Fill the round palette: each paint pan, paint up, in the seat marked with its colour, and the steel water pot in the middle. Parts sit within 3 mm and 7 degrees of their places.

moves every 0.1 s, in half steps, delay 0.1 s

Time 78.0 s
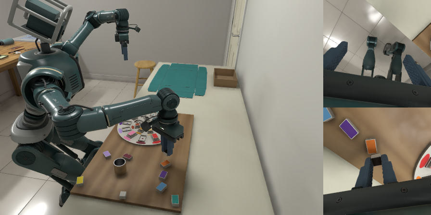C529 R507640419500600499430501571018e438593390 L453595564500600500524500403110e401553617

R454502600500490503500
R454502600502490501500
R456500598502490501500
R454500600502490501500
R454500600500490500500
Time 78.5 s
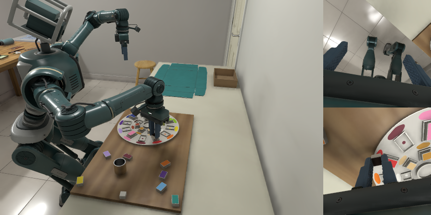C529 R496640442500600499424500565018e440593391 L453595564500600500524500403110e401553617

R454500600500490500500e530490526
R456502598502492501500e534488531
R457506597502492501500
R457512592500490500500
R460516585500490500500
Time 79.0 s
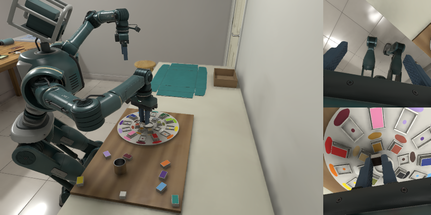C529 R483641469500600499418500558018e451591402 L453595564500600500524500403110e401552617

R468520566
R479522544502496501500
R489516522
hold
hold
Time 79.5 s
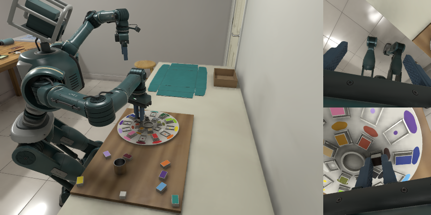C529 R478645480500600500416500555018e455592408 L453595564500600500524500403110e401552617

hold
R501504498
R503510500
R502514501
R500514500500500500510
R500508500500500500508
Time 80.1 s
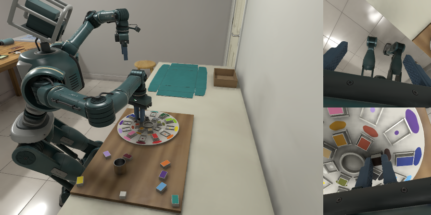C529 R478647480499600500416500555022e455593408 L453595564500600500524500403110e401552617

hold
R500500500
R500498500
R500486500
R502472497500500500510
R506474477
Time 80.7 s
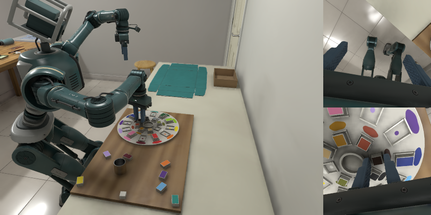C529 R478646479500600500416500555026e455593408 L453595564500600500524500403110e401552617

R512486452
R520494423500502500500
R524496402e445498439
R527498392500502500500
R528500390500502500500
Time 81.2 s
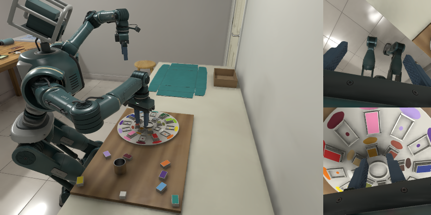C529 R483643459499600500417500556036e444592395 L453595564500600500524500403110e401553617

R529500393498504499500
R529500393
R527500392500502500500
R527502392500502500500
R528500390
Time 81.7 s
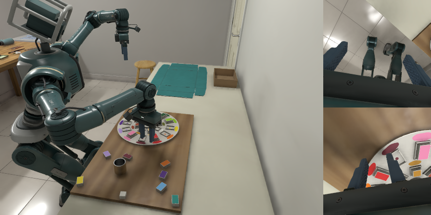C529 R490643434500600500418500558036e434594387 L453595564500600500524500403110e401553617

R527500392498502499500
R527500395
R527500395500504500500
R528500390
R527502392
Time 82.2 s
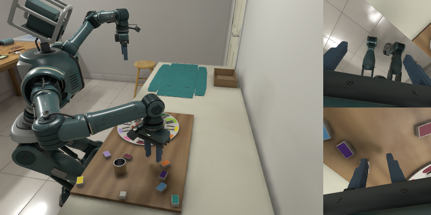C529 R498643403499600500420499560036e426595383 L453595564500600500524500403110e401553617

R526506401498502499500
R524508410
R521510429e514494508 Le500500500
R513510450
R507504476498502499500
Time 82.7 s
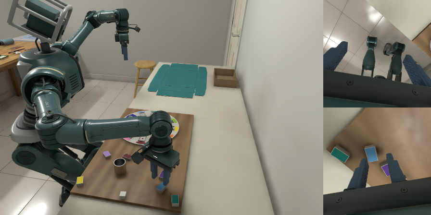C529 R504645383499600500420499560036e428595384 L453595564500600500524500403110e401553617

hold
hold
hold
R500512500
R500524500500500500492
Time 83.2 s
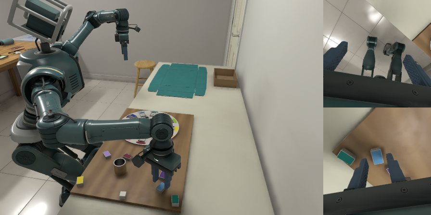C529 R504646382500600500421500561036e429595384 L453595564500600500524500403110e401553617

R500526500
R502516501
R499508502
hold
hold
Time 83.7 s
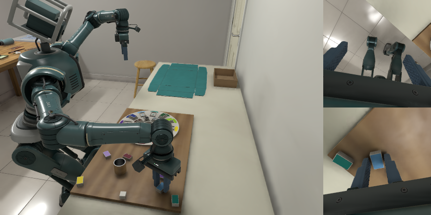C529 R504650382500600500421500561028e429596384 L453595564500600500524500403110e401553617

R500500500500500500488
hold
hold
hold
R502498501
R502484501
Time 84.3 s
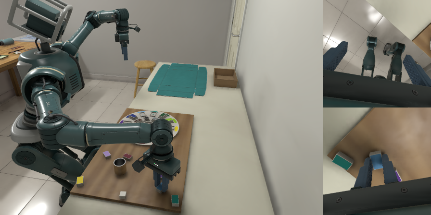C529 R504650382500600500421500561020e429596384 L453595564500600500524500403110e401553617

R499468504500498500500
R496458524500494500500
R489458551500488500500
R484468582500480500500
R479482603499474502500
